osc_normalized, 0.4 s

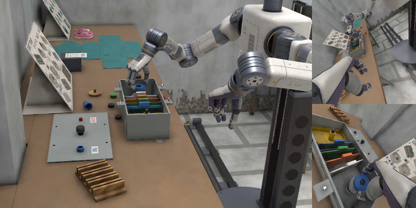R 555 -128 103, 1 -2 -100, 88 48 0, 48, tips 14 13 124, 24 76 126, 7 76 125, -10 43 56, -22 42 51. L 380 481 219, 1 0 -100, -26 96 0, 35, tips 15 -22 125, 24 -71 125, 6 -72 126, -10 -40 66, -21 -39 59. Base. Camera 792 1525 752, -17 -90 -40, -98 18 3

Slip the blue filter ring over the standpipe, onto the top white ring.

[-0.003, -0.003, -0.055, 0.000, 0.000, 0.000, 0.30, 0.006, 0.001, 0.006, 0.000, 0.000, 0.000, 0.000, 0.000, 0.000, 0.000, 0.000, 0.000, 0.000, 0.000, 0.000, 0.000, 0.000, 0.000, 0.000, 0.000, 0.000, 0.27, 0.000, 0.000, 0.000, 0.000, 0.000, 0.000, 0.000, 0.000, 0.000, 0.000, 0.000, 0.000, 0.000, 0.000, 0.000, 0.000, 0.000, 0.000]
